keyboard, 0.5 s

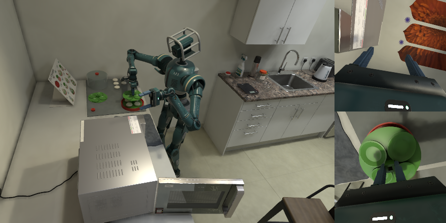R -193 1023 1631, 1 100 1, -31 0 95, 24. L -76 748 1101, -83 9 -55, -9 -100 -3, 88. Base. Camera 2056, 7 59 81, 99 -11 0

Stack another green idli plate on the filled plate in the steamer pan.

R> f44 x14
